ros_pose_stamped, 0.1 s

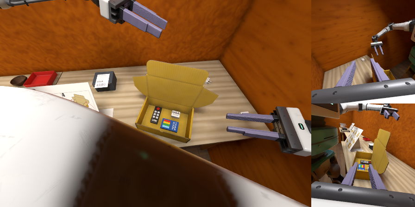R 370 -154 1001, -10 94 -34, 99 11 0, 39. L 494 173 1192, 10 -93 -34, -99 -11 0, 53. Base. Head 24 57. Camera 136 29 1342, 49 22 -84, 41 -91 0
right_pose: {position: {x: 0.3699, y: -0.1538, z: 1.0009}, orientation: {x: -0.546, y: -0.608, z: -0.384, w: 0.430}}
right_gripper: {position: 0.0395}
left_pose: {position: {x: 0.4935, y: 0.1728, z: 1.1919}, orientation: {x: 0.611, y: -0.545, z: 0.427, w: 0.384}}
left_gripper: {position: 0.0532}
base: {forward: 0.0000, left: 0.0000, turn_left: 0.000}
head: {pan: 0.421, tilt: 1.000}

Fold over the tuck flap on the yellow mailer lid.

right_pose: {position: {x: 0.3684, y: -0.1543, z: 1.0016}, orientation: {x: -0.546, y: -0.608, z: -0.385, w: 0.428}}
left_pose: {position: {x: 0.4916, y: 0.1722, z: 1.1929}, orientation: {x: 0.610, y: -0.546, z: 0.427, w: 0.384}}
base: {forward: 0.0118, left: 0.0008, turn_left: 0.023}
